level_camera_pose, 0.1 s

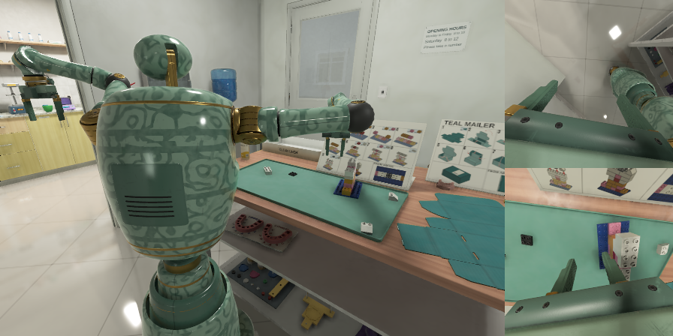R 352 304 997, 1 100 0, 93 -1 -37, 48. L -814 118 950, 0 100 0, 100 0 -7, 110. Base. Camera 453, -1 34 94, 100 2 0
R588576499501600500593499463048 L297530487500600500600500493110 B500500500

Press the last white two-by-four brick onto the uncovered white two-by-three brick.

R577579505501600500596500470048
